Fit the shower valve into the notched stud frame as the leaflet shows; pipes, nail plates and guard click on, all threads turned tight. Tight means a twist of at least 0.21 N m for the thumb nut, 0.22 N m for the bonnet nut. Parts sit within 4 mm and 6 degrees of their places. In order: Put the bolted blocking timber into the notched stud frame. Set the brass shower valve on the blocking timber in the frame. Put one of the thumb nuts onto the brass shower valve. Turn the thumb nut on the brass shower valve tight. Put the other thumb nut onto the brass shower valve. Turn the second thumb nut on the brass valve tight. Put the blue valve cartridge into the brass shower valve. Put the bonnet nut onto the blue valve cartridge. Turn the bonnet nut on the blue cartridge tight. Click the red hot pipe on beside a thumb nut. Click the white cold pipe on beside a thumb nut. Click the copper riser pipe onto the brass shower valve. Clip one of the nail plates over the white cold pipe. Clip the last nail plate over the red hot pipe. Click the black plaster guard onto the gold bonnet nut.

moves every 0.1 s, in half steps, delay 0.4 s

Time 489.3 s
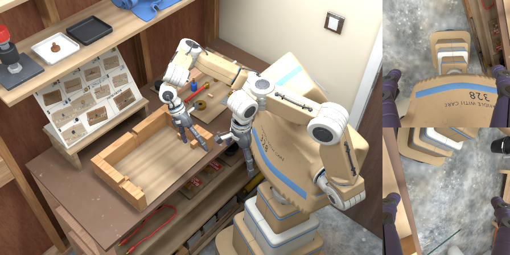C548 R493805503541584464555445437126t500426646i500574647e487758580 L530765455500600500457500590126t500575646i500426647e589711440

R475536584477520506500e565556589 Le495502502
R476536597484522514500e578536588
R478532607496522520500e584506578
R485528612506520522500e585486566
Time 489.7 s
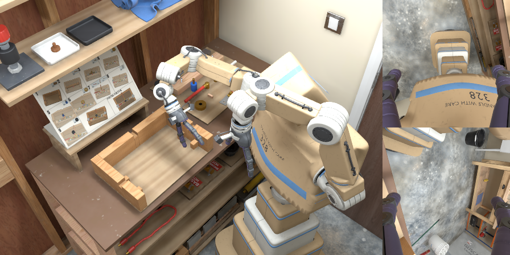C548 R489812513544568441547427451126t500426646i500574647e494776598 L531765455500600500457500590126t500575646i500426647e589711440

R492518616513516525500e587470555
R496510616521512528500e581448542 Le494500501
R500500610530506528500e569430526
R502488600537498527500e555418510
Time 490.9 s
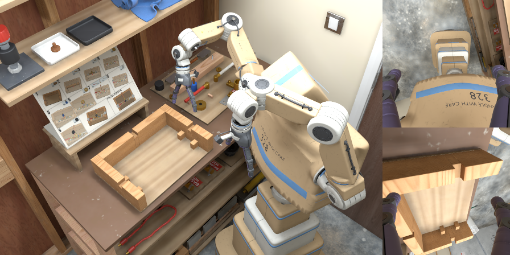C548 R480817575499594466569476432126t500426646i500574647e533745618 L531765455500600500457500590126t500575646i500426647e589711440

R507484506521486497500
R505486502516488497500
R506490499513492499500
hold
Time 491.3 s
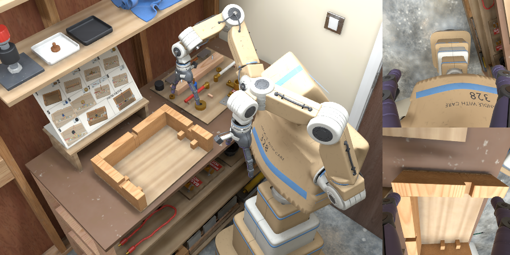C548 R482812580500599489578493438126t500426646i500574647e532733609 L531765455500600500457500590126t500575646i500426647e589711440

R504496500
hold
R502496499500500500500
hold
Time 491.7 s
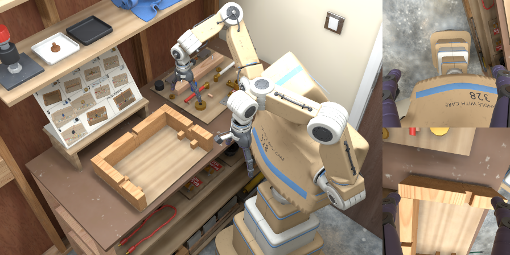C548 R483810581502600501583499444126t500426646i500574647e530729604 L531765455500600500457500590126t500575646i500426647e589711440

R504500500t500505500i500494500
R507514519t500512500i500488500
R510532542498502501500t500512500i500489500
R513546562499502503500t500510499i500490499e519520527
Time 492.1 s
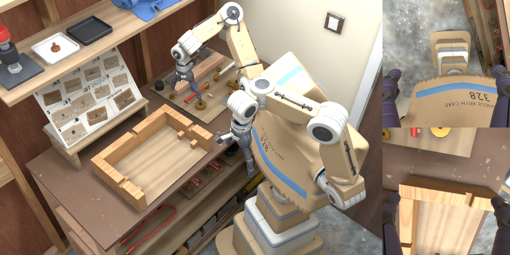C548 R482810582502600501583499444126t500426646i500574647e530729604 L531765455500600500457500590126t500575646i500426647e589711440

R516554574499502503500t500507500i500489500e522518525
R517552580502504504500t500505500i500489500
R516544583502504504500t500505500i500495500
R517532591501504502500t500506500i500496500
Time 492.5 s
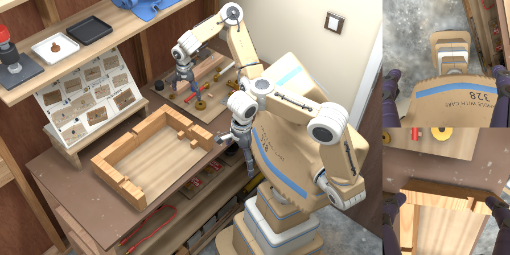C548 R483815587502600500582498443108t500437646i500562647e532733609 L531765455500600500457500590126t500575646i500426647e589711440

R519518599501504502500t500507500i500496500
R519506599503504501500t500500501i500492500
R518500602503504501500t500512501i500475498
R518496602503504501500t500502500i500499500
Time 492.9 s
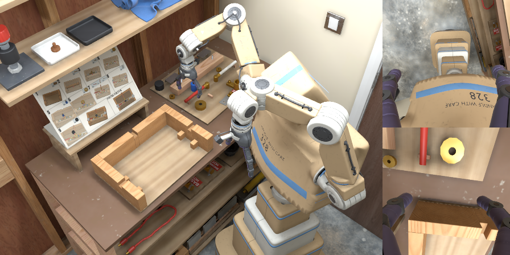C548 R486826605501600499581499441091t500445646i500552647e537737614 L531765455500600500457500590126t500575646i500426647e589711440

R518496602503506501500t500502499i500505500
R517500600
R517508600502504499500
R518516597502504499500
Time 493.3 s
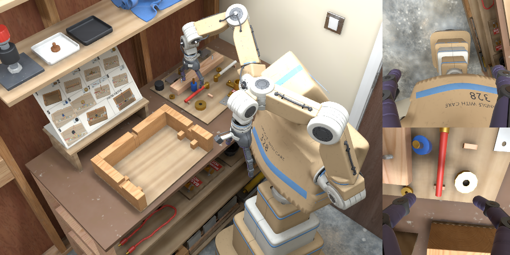C548 R489828626500600499579499439068t500453647i500538646e540738616 L531765455500600500457500590126t500575646i500426647e589711440

R517524595504504500500
R515530586504504500500
R514534575503504501500
R512534556
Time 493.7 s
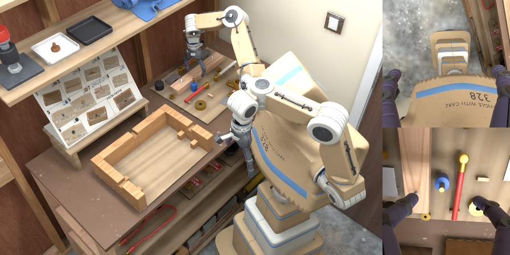C548 R492830648501600499577499436079t500452646i500547647e534743617 L531765455500600500457500590126t500575646i500426647e589711439

R509532540
R505518520
hold
hold
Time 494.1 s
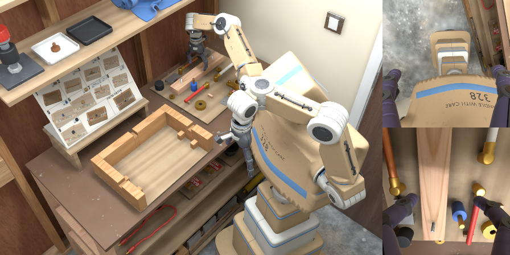C548 R495837665501600499575499434079t500452646i500547647e527753619 L530765455500600500457500590126t500575646i500426647e589710439

hold
hold
R504498498
R504510500
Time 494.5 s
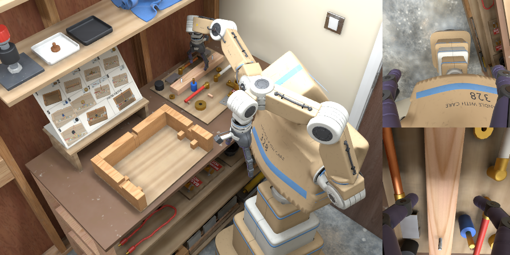C548 R495841669501600500575499434079t500452646i500547647e526756620 L531765455500600500457500590126t500575646i500426647e589710439

R504532505
R504546505
R503546503
R504534498
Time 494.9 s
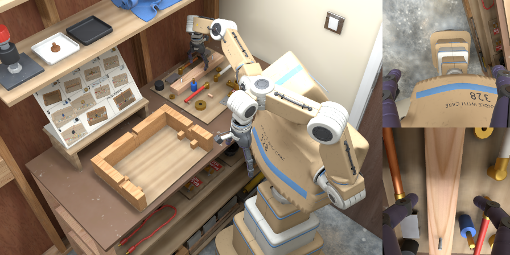C548 R495842669500600500575500434079t500452646i500547647e526757620 L531765455500600500457500590126t500575646i500426647e589710439

R504520498
R503508497
hold
R504498498
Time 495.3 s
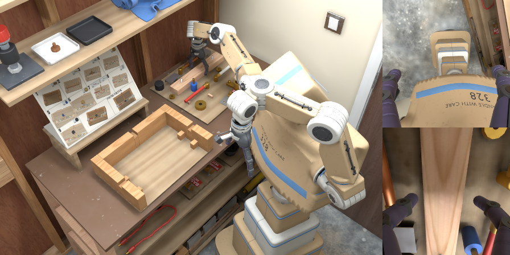C548 R495851670501600500575499434079t500452646i500547647e525763622 L530765455500600500457500590126t500575646i500426647e589710439

hold
hold
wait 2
R506494495
R506492495
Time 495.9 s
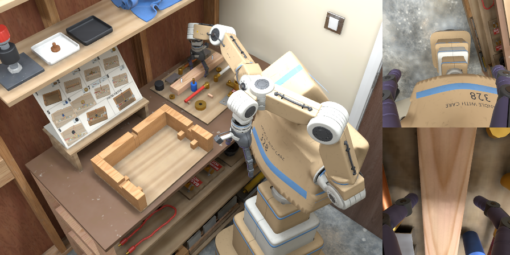C548 R495853670500600500575500434079t500452646i500547647e525764622 L531765455500600500457500590126t500575646i500426647e589710439

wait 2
Rt500501500i500499500
R504500498t500505500i500495500
R504500498
Ri500495500
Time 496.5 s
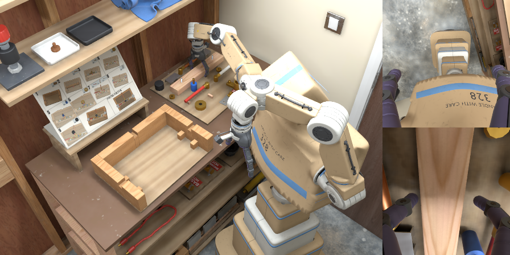C548 R495852670500600500575500434079t500452646i500547647e525763622 L531765455500600500457500590126t500575646i500426647e589710439

Rt500502500i500495500
R503498497t500504500i500495500
Rt500504500i500495500
Rt500505500i500495500
R504496498t500499500i500495500
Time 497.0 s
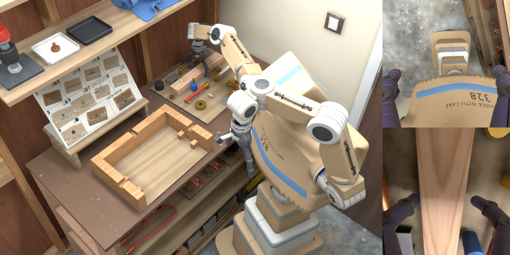C548 R495853670500600500575500434070t500456646i500543647e525764622 L531765455500600500457500590126t500575646i500426647e589710439

Rt500499500i500495500
Ri500495500
Ri500495500
Ri500495500
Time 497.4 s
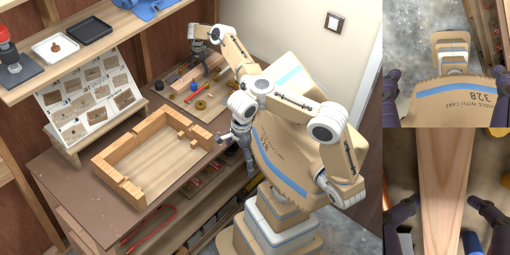C548 R495853670500600500575500434061t500459646i500537647e525764622 L531765455500600500457500590126t500575646i500426647e589710439

Ri500495500
Rt500501500i500498500
Rt500515498i500480494
Rt500528493i500463484
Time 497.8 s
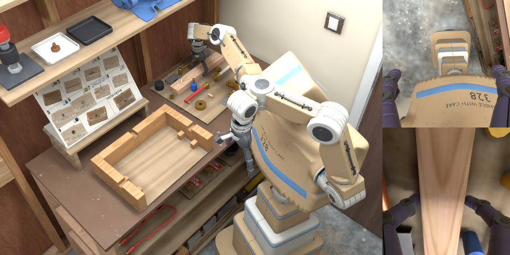C548 R495853670500600500575500434057t500458646i500532647e525764622 L531765455500600500457500590126t500575646i500426647e589710439

R503492497t500537488i500452474
R503472497t500535489i500453475
R504446498t500536488i500451474
R505424498
R505410496
R503412497
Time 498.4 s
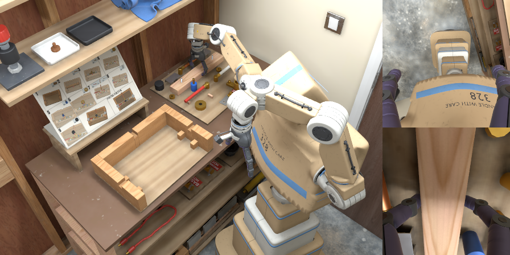C548 R495852670500600500575500434051t500461645i500529646e525763622 L530765455500600500457500590126t500575646i500426647e589711439

R503424497
R504438498
R504448498
R504468498
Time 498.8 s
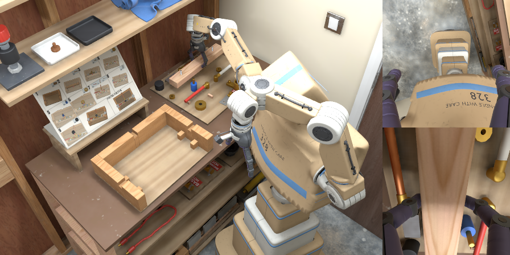C548 R495835670500600500575500434051t500462645i500529646e525753619 L531765455500600500457500590126t500575646i500426647e589710439

hold
hold
hold
hold
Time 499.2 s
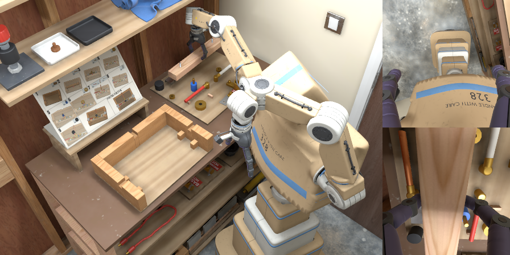C548 R495825670500600500575500434051t500462645i500529646e524748616 L531765455500600500457500590126t500575646i500426647e589710439

B501501500
B503508500
B508520501
R505490491501502502500 B514534501
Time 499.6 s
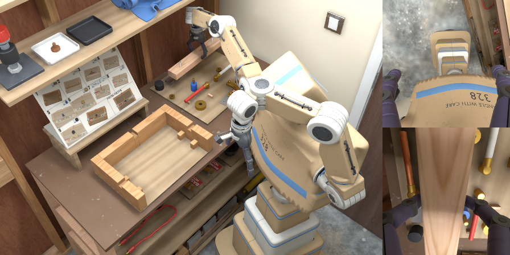C548 R495825670501600500575500434051t500462645i500529646e524749616 L531765455500600500457500590126t500575646i500426647e589710439

B519545501
B522551502
B523554502
B521550502
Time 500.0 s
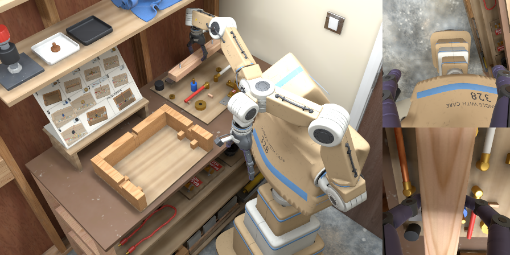C548 R495826662500600500575500434051t500462645i500529646e525748607 L531765447500600499457501590126t500575646i500426647e590710430

B518543501
B513531501
B506516501
hold
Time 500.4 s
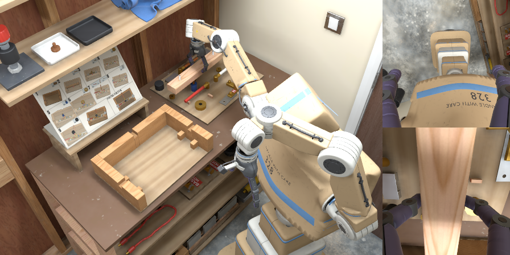C548 R496825637500600500575500434051t500462645i500529646e525748584 L532765422500600500456500590126t500575646i500426647e591710408

hold
hold
hold
hold
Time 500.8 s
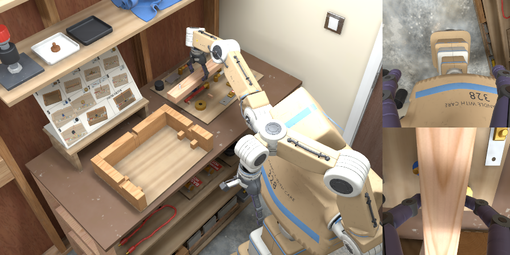C548 R496825628500600500575500434051t500462645i500529646e525749575 L533765414500600500456500590126t500575646i500426647e592711399

hold
hold
hold
hold
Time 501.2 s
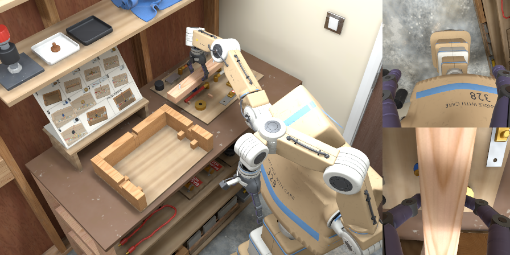C548 R496825628500600500575500434051t500462645i500529646e526748575 L533765414500600500456500590126t500575646i500426647e592710398

hold
R492494468
R481494438
R474492415
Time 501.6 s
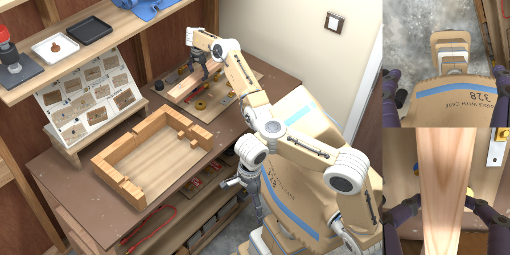C548 R496826629500600500575500434051t500462645i500529646e526749575 L533765414500600500456500590126t500575646i500426647e592710399

R470492406
R465494399
R463494396
R463494396
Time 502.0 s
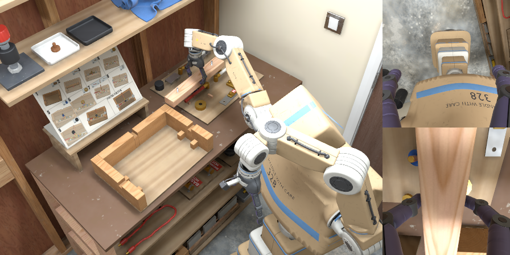C548 R492825618500600501575500434051t500462645i500529646e530743574 L533765414500600500456500590126t500575646i500426647e592710399

R467494399
R467494399498502501500
R464494398
R464496398
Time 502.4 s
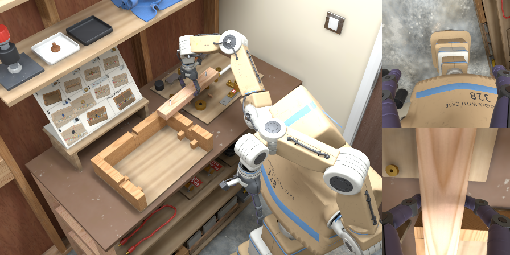C548 R484825597500600501575501434051t500462645i500529646e533738572 L533765414500600500456500590126t500575646i500426647e592710399

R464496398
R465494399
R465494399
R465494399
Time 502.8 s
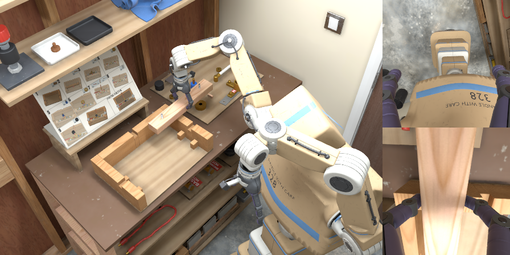C548 R476825575500600501575501434051t500462645i500529646e529738570 L533765414500600500456500590126t500575646i500426647e592710399

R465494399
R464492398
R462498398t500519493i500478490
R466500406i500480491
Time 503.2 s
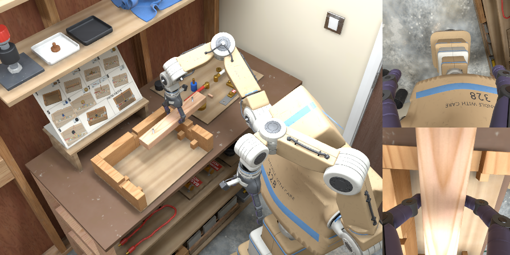C548 R468825554500600501575501434051t500462645i500529646e520737564 L533765414500600500456500590126t500575646i500426647e592710399

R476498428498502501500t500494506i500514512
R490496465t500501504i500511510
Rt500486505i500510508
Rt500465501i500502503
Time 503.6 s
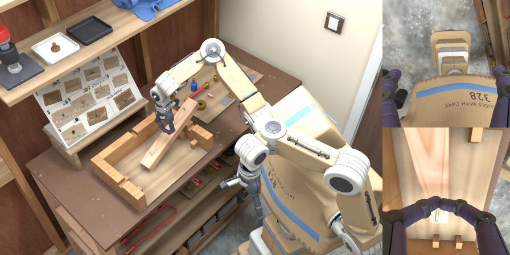C548 R460825533500600501575501434000t500486642i500496637e509735552 L533765414500600500456500590126t500575646i500426647e592710399

R505498506502500499500t500494500i500513501
R512504525505498496500t500498498i500524501
R519506551507494492500t500496498i500535500
R524502571510492489500t500482499i500533500
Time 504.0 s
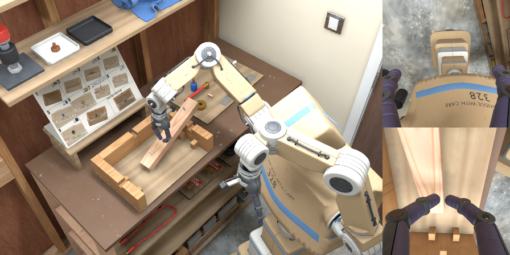C548 R459825528500600501574501433018t500471648i500506646e507735549 L533765414500600500456500590126t500575646i500426647e592710399

R524496571516492486500
R521490556523494483500
R515488537527496481500e464500446
R509498520525498482500e459514448
